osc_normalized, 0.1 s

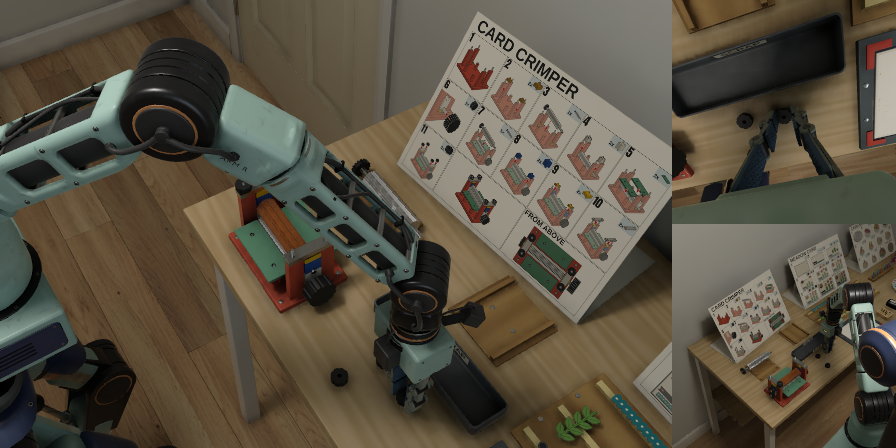R 457 -365 26, 0 -1 -100, -3 -100 1, 24. Base. Camera 63 -766 1104, 35 51 -78, 83 -56 1

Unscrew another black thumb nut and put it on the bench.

[0.000, 0.000, 0.000, 0.000, 0.000, 0.000, 0.46, 0.000, 0.000, 0.000]
